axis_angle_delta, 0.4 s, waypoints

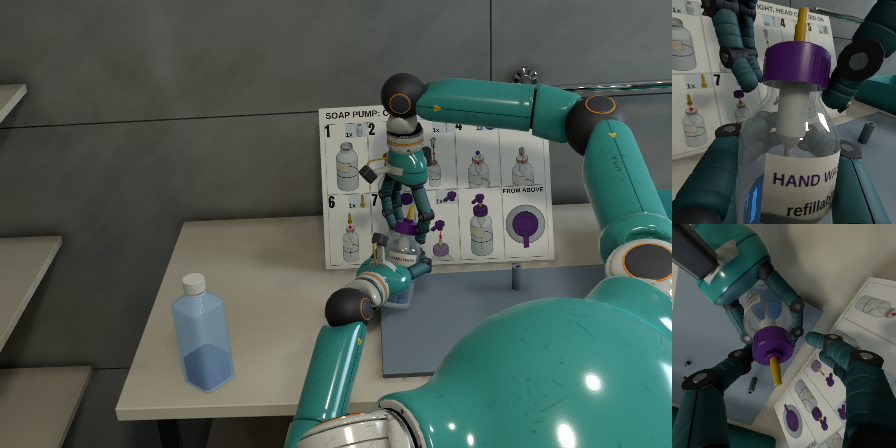R 589 -242 949, 1 0 -100, 99 -11 1, 58, tips 0 -36 146, 12 32 147, -12 48 147. L 594 -250 893, 44 -89 -10, -90 -44 -1, 0, tips 0 9 143, 12 -1 142, -12 -3 141. Base. Camera -578 674 1768, 73 -48 -48, -58 -81 -7

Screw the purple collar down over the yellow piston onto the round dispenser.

right position: 0.1 -0.1 0.0; rotation: 0.00 -0.01 1.00 25.2; gripper: 4.6; thumb: 0.0 0.4 0.0; index: 0.0 0.1 0.0; middle: 0.0 -1.6 0.0
left position: -0.1 0.1 0.0; rotation: -0.76 0.34 -0.56 0.6; thumb: 0.0 -1.5 -0.7; index: 0.0 0.8 -0.4; middle: 0.0 0.7 -0.3
base: 0.0 0.0 0.0
